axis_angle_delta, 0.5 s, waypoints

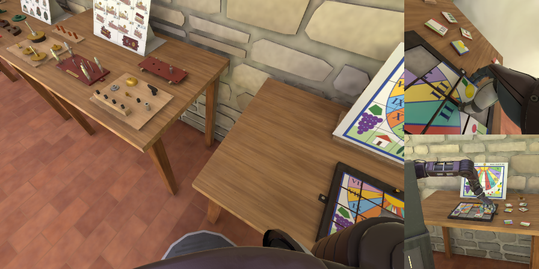R -29 -610 880, 3 4 -100, -70 -71 -5, 52, tips 13 7 105, 20 72 106, 6 71 105, -8 36 48, -18 35 44. Base. Camera 119 -17 1433, 55 -10 -83, -19 -98 0

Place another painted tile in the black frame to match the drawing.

position: -0.2 0.0 -0.8; rotation: 0.71 -0.63 -0.31 0.7; gripper: 3.7; thumb: 0.0 0.9 0.0; index: 0.0 -0.3 0.0; middle: 0.0 -0.4 0.0; ring: 0.0 0.0 -0.1; little: 0.1 -0.1 0.0
base: 0.0 0.1 0.1
